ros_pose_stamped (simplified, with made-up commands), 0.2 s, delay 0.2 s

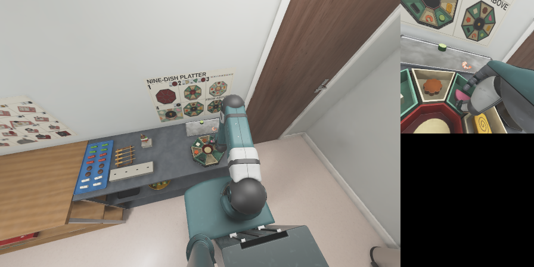R 543 -59 41, 24 24 -94, 84 -53 8, 16, tips 15 24 125, 16 68 126, 7 44 68. Base. Camera 10 159 985, 55 -11 -83, -20 -98 0
pose: {position: {x: 0.5431, y: -0.0587, z: 0.0410}, orientation: {x: -0.860, y: -0.480, z: -0.166, w: 0.048}}
gripper: {position: 0.0163}
thumb: {thumb_x: 0.0150, thumb_y: 0.0245, thumb_z: 0.1246}
index: {index_x: 0.0155, index_y: 0.0677, index_z: 0.1259}
middle: {middle_x: 0.0066, middle_y: 0.0439, middle_z: 0.0680}
base: {forward: 0.0000, left: 0.0000, turn_left: 0.000}

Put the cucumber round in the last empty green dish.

pose: {position: {x: 0.5431, y: -0.0586, z: 0.0524}, orientation: {x: -0.860, y: -0.480, z: -0.166, w: 0.048}}
gripper: {position: 0.0165}
thumb: {thumb_x: 0.0149, thumb_y: 0.0247, thumb_z: 0.1246}
index: {index_x: 0.0155, index_y: 0.0690, index_z: 0.1258}
middle: {middle_x: 0.0066, middle_y: 0.0436, middle_z: 0.0714}
